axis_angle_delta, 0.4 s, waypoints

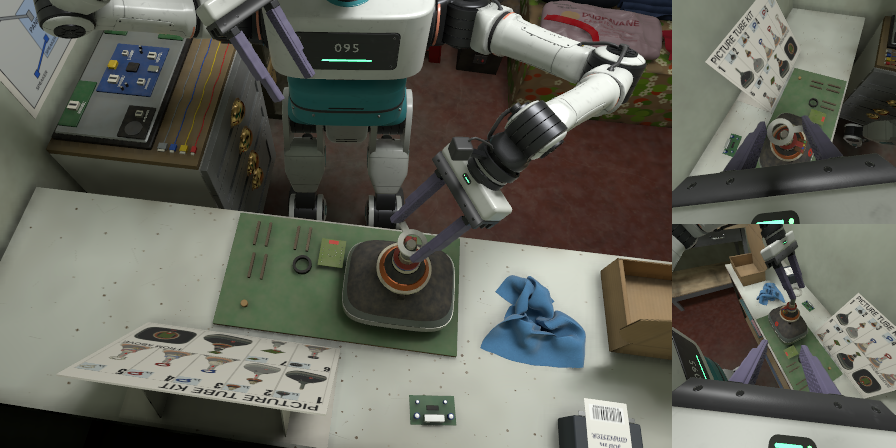R 309 -89 415, 45 50 -73, 74 -67 0, 60. L 531 113 298, 24 -55 -80, -92 -40 0, 66. Base. Camera 866 11 1017, -44 -3 -90, -3 100 -1

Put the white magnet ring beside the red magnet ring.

right position: 0.0 0.0 0.0
left position: -0.6 0.3 -0.1; rotation: -0.01 -0.01 -1.00 26.2; gripper: 5.6
base: 0.0 0.0 0.0
